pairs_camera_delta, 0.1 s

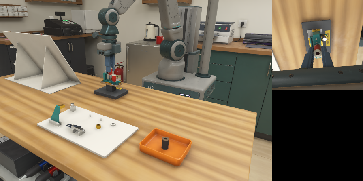R -119 -99 901, -2 93 36, 54 -29 79, 18. Base. Camera 353, 1 -93 -36

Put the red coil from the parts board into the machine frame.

position x=+0 y=+3 z=+1 grip=-18 | base forward=+0 left=+0 turn_left=+0.0
